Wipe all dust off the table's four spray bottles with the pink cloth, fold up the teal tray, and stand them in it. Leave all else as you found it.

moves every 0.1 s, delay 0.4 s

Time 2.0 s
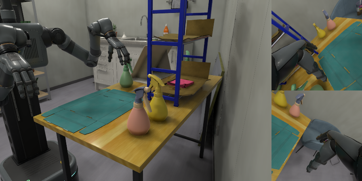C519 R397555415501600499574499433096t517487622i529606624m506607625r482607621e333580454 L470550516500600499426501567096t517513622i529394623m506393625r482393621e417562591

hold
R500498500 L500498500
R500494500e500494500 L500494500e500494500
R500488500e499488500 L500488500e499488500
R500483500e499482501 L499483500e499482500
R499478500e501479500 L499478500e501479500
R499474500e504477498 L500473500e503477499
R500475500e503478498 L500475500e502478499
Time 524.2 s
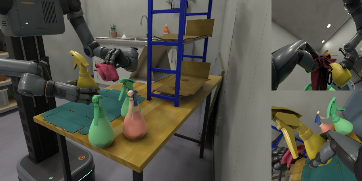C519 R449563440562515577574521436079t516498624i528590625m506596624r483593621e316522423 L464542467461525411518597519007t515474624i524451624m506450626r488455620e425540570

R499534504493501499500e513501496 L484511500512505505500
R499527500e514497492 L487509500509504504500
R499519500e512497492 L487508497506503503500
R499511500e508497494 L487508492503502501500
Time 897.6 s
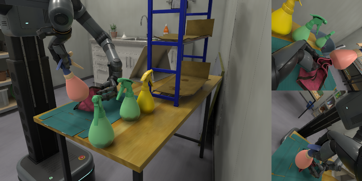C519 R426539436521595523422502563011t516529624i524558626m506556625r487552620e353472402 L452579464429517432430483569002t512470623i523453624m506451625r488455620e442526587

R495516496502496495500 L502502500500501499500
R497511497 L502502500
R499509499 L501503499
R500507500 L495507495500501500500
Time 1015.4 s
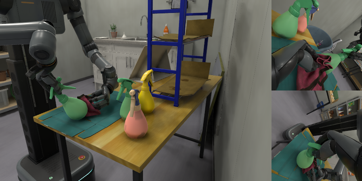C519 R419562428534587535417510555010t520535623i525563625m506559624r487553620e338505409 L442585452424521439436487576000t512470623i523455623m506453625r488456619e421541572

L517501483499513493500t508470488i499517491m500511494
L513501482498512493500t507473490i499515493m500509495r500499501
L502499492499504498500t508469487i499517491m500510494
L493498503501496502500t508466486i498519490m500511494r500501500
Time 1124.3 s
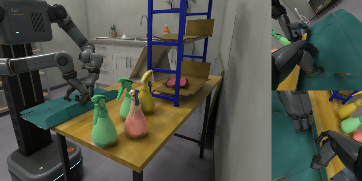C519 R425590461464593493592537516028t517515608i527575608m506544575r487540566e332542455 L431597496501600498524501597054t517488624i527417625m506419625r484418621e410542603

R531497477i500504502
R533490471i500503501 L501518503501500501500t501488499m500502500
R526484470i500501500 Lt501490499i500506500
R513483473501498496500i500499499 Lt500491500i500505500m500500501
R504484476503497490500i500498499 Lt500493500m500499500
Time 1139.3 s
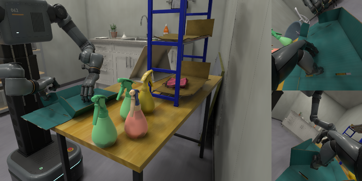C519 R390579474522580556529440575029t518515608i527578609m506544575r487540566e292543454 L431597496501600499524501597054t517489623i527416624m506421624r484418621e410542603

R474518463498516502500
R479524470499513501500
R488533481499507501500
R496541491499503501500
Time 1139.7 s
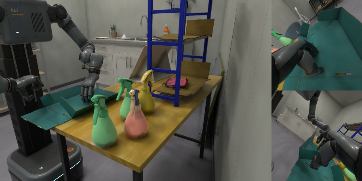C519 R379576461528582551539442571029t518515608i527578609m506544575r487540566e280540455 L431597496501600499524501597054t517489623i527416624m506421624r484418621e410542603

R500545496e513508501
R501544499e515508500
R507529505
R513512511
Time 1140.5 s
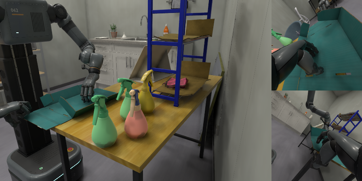C519 R370603448536583543553444563029t518515608i527578609m506544575r487540566e279543460 L431597496501600499524501597054t517489623i527417624m506421624r484418621e410542603

R504477501
R505473502t499500500
R507470505
R510469509
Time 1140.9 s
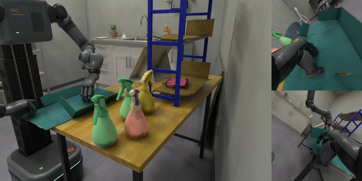C519 R374600454536583542554445564029t518515608i527578609m506544575r487540566e278543462 L431597496501600499524501597054t517489623i527416624m506421624r484418621e410542603

R513470513501500500500
R515473516
R517477518
R518480521
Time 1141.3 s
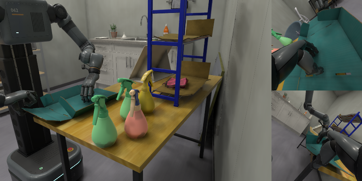C519 R376588456536583542554445564030t517515608i527578609m506544575r487540566e274541461 L431597496501600499524501597054t517489623i527417624m506421624r484418621e410542603

R519484522
R518489521t500501499e505501497
R516494518
R514498515t500502499
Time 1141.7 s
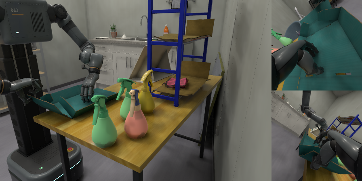C519 R381577464536583542554444564030t517514608i527578609m506544575r487540566e274541461 L431597496501600499524501597054t517489623i527417624m506421624r484418621e410542603

R509499508
R505500502
hold
R502502499
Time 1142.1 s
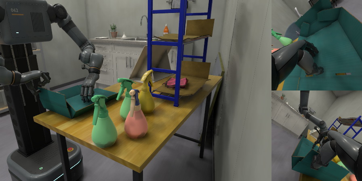C519 R387572472536583543554445564029t517515608i527578609m506544575r487540566e276541461 L431597496501600499524501597054t517489623i527417624m506421624r484418621e410542603

Rt500499500
hold
R500502496
R490507481
R478513466
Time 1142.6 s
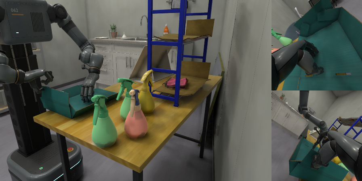C519 R389572474536583543553444564028t517516607i527578609m506544575r487540566e276542461 L431597496501600499524501597054t517489623i527417624m506421624r484418621e410542603

R474516460t501499501
R475513461
R479495466
R483475470
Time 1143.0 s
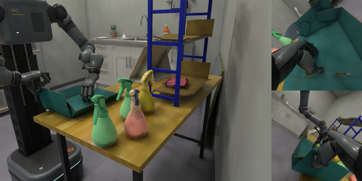C519 R383574467536583543553444564029t517516608i527578609m506544575r487540566e274540461 L431597496501600499524501597054t517489623i527416624m506421624r484418621e410542603

R490460480
R500456490500501503500
R518474497499511512500
R535493500497521521500
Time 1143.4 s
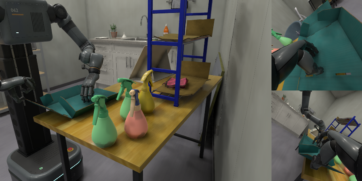C519 R373572452536583543553444563030t518515608i527578609m506544575r487540566e270536458 L431597496501600499524501597054t517489623i527416624m506421624r484418621e410542603

R544503501496526524500
R548504501495527523500
R550504502494527520500
R551504501493526517500
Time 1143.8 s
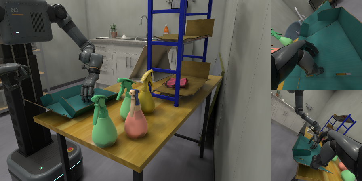C519 R376560450530588538566452558030t518515608i527578609m506544575r487540566e268532455 L431597496501600499524501597054t517489623i527417624m506421624r484418621e410542603

R552504501491525512500e546515491
R553504501490525507500e550523502
R554505501490526500500
R554506501490527494500
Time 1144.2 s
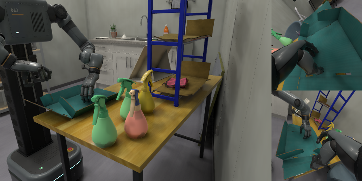C519 R395561450511597522594483528030t518515608i527578609m506544575r487540566e277528443 L431597496501600499524501597054t517489623i527417624m506421624r484418621e410542603

R553506502490528489500
R549505502490526487500
R532504503493516490500
hold
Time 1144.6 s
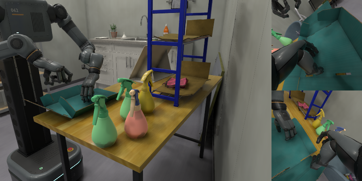C519 R416563450510599506599491492030t518515608i527578609m506544575r487540566e298536443 L431597496501600499524501597054t517489623i527417624m506421624r484418621e410542603

hold
hold
R503502499
hold
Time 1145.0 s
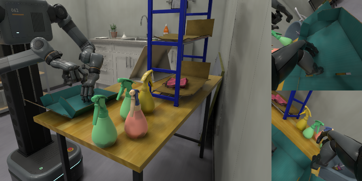C519 R432563451524597491590475465030t518515608i527578609m506544575r487540566e312546456 L431597496500600499524501597054t517489623i527416624m506420624r484418621e410542603

R504502499
hold
hold
hold
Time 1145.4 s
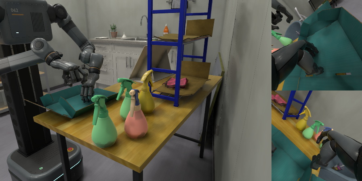C519 R432563451524597491590474465030t518515608i527578609m506544575r487540566e311547456 L431597496501600499524501597054t517489623i527416624m506421624r484418621e410542603

Rt499500500i500501502m500500501
Rt499496507i500507509m500501512r500499505
Rt499487513i501517514m500512532r500503526
Rt500477513i502522512m500542546r498529550
Rt500477506i501516505m500554536r496557548
Rm500545516r495556527
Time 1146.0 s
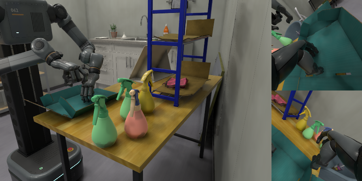C519 R432564451524597491590474465032t517514610i527580613m506544578r487539568e312547456 L431597496501600499524501597054t517489623i527416624m506421624r484418621e410542603

Ri500504499m500524502r497536505
Rm500513499r498518498
Rr499510498
Rm500504500
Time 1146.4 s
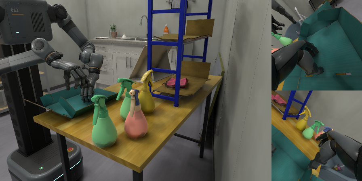C519 R432564451524597491590474465088t517490623i529602625m506588625r485578622e312547456 L431597496501600499524501597054t517489623i527416624m506421624r484418621e410542603

hold
Rr500501500
hold
hold
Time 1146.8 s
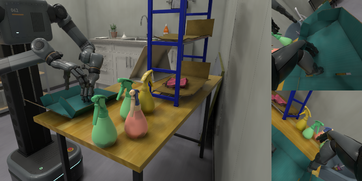C519 R432564451524597491590474465096t517487622i529604624m506607624r482605621e312547456 L431597496501600499524501597054t517489623i527416624m506421624r484418621e410542603

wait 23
R505518501500501500500t500505502i500498501m500498500r500497500
R508534503499502499500t500506502i500499500m500499500r500495500
R507539503499503499500t500510503i500497501m500498500
R506535502t500501500m500496500
R504534501500501499500t500506501i500495501m500498500
R502532500500500498500t500497499i500499500m500498500
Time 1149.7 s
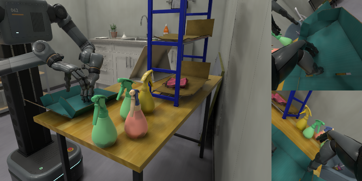C519 R433568451524596490590474465096t517489622i529604624m506606625r482605621e312547457 L431597496501600499524501597054t517489623i527417624m506421624r484418621e410542603

R501530500m500499500
R501528499500500499500
R501523500m500499500e498502505
R499517501
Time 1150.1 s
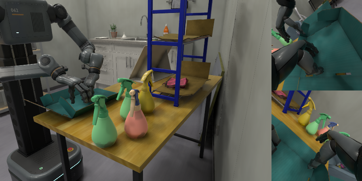C519 R435584452527596489588471463089t517496624i528599625m506603625r482602621e311551464 L431597496501600499524501597054t517489623i527416624m506421624r484418621e410542603

R495511503
R490509506
R488510508500500502500t501496499
R487511509501500503500t502492498
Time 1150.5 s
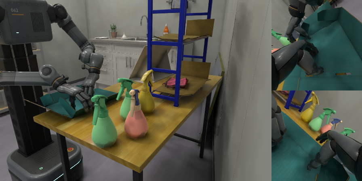C519 R435593452528595488588470463093t516492623i529601625m506602625r482602621e310552466 L431597496501600499524501597054t517489623i527416624m506421624r484418621e410542603

R487512509501501503500t502490498
R488512508501500503500t502489498
R490513507501500503500t501491497i499491503
R492514506t501494498i499486505
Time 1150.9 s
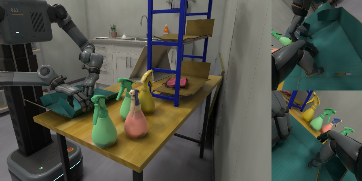C519 R430593455526596489588471463089t516498624i529605623m506602625r482602621e306552468 L431597496501600499524501597054t517489623i527416624m506421624r484418621e410542603

R494515505i498482506
R496516504t500497499i498479507
Rt500499499i498476507
Rt500501500i497474508
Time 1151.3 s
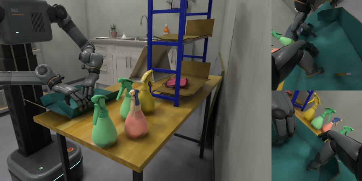C519 R426593458526596489588471462096t517489622i530614620m506602625r482602621e302553470 L431597496501600499524501597054t517489623i527416624m506421624r484418621e410542603

Rt501502500i497473508
Rt501503501i498478505
Rt502505502
R496517501t501506502
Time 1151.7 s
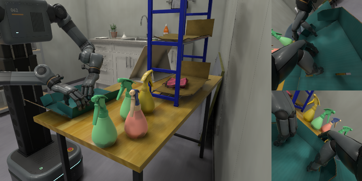C519 R426593458528595489587470462096t517488621i530612621m506602625r482602621e302553470 L431597496501600499523501597054t517489623i527416624m506421624r484418621e410542603

R496518501t501507502i498481503
Rt501507501
Rt501506501
hold
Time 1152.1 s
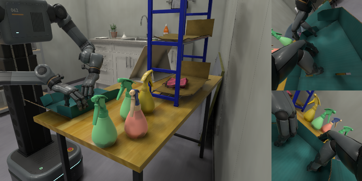C519 R426593459527596489588471462096t517490622i529602625m506602625r482602621e302553470 L431597496501600499523501597054t517489623i527416624m506420624r484418621e410542603

hold
Rt500505501
Ri498484503
hold
R497518500
Ri498484503 L500518504t500495500
L500512504t500496501i500502501m500499501
L500506504t500500501i500501501m500497501r500498500
Ri498485503 L499498503t500502500i500500501m500496500
L499489502t500504500i500501500r500498500
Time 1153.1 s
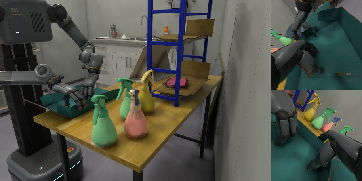C519 R426593459526596490588472462093t517492623i529601625m506602625r482602621e302553470 L431597496501600499523501597054t517489623i527416624m506420624r484418621e410542603

R496517501 L501477500
Rt500505501i499486503 L504471499499500500500
L516473499492497502500
Ri499486503 L530477499483495503500
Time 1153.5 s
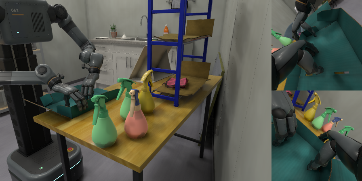C519 R426593459525596491588473461093t517492623i528600625m506602625r482602621e302553470 L431595497500600500524500597057t517489623i527416625m506416624r484417621e410542604

L537481500479494504500
L539482500479493504500
Rt500505501 L539482500479493503500
L539481499478493503500
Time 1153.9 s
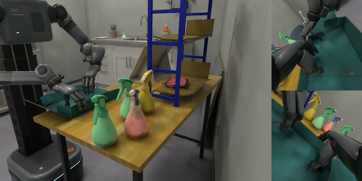C519 R426593459525596490588473461094t517492623i529601625m506602625r482602621e302553470 L437583497499599487520513597058t517491624i527416625m506416624r484416621e411539608

L538482500478493503500
L535484500480493503500
Rt499505501i499486503 L522491499488496502500
L508498498496498501500
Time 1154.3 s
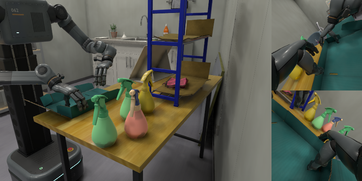C519 R426593459525596490588473461094t517492623i529601625m506602625r482602621e302553470 L451575496497591460511540591058t517491624i527416625m506416624r484416621e410539611

hold
hold
hold
hold
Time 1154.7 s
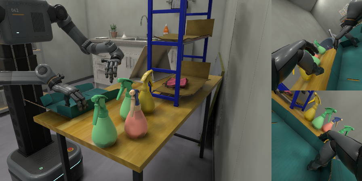C519 R426593459525596490588473461094t517491622i529601625m506602625r482602621e302553470 L463568496498579439503561579058t517491624i527416625m506416624r484416621e408541609

L501503499
hold
L501503498
hold
Rt500505501
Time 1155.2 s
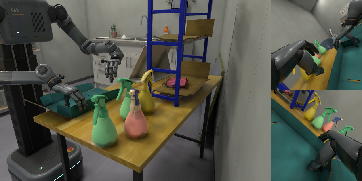C519 R426593459525596490588473461094t517491622i529601625m506602625r482602621e302553470 L462568496498579439502561579058t517491624i527416625m506416624r484416621e407542609

Ri499487503
L512506502498504501500
L530514505494509501500
L536521506492510501500
Ri498484503 L527528504494508501500
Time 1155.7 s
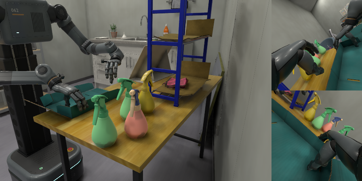C519 R426593459525596490588473461094t517491622i529601625m506602625r482602621e302553470 L462569495498580439502561580058t517491624i527416625m506416624r484416621e407542609

L513533503497505501500
L503537502
L496531507
Ri499489502 L490519516
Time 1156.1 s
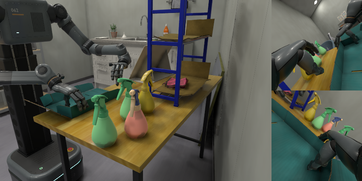C519 R426593459525596490588473461094t517491622i529602625m506602625r482602621e302553470 L473575497490574433510567573058t517491624i527416625m506416624r484416621e414540596

L482508522
Ri499490502 L475502520500500500500
Ri499491502 L471500514
R496516500i499491502 L467500508
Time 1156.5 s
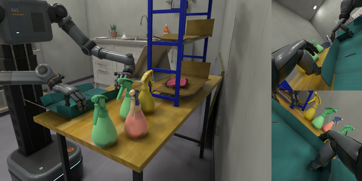C519 R426593459525596491588474461092t517492623i528599625m506602625r482602621e303553470 L474587499488573432512569571058t517491624i527416625m506416624r484416621e415541591

Ri499491502 L465500501
Ri499491502 L465500494
Ri499492502 L467501488e482504511
L469501481t501500500e487504506
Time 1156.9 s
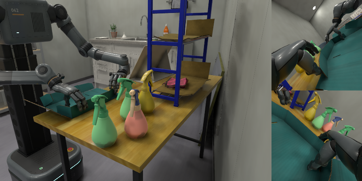C519 R426593459524597491588474461093t517492623i528600625m506602625r482602621e303553469 L462589508488573433513568572058t517491624i527416625m506416624r484416621e402546605

L474501476
L478501471
Ri499491503 L484502468
L490502466
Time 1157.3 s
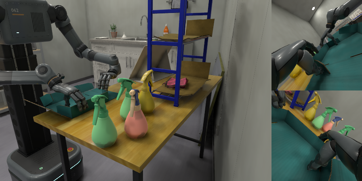C519 R426593459524597491589474461093t517492623i528600625m506602625r482602621e303553469 L448588506488573432512569572058t516491624i527416625m506416624r484416621e395548609

Ri499491503 L497501467t501499500
Ri499489503 L502502469t501498500
L507502472
Ri499487503 L508502476
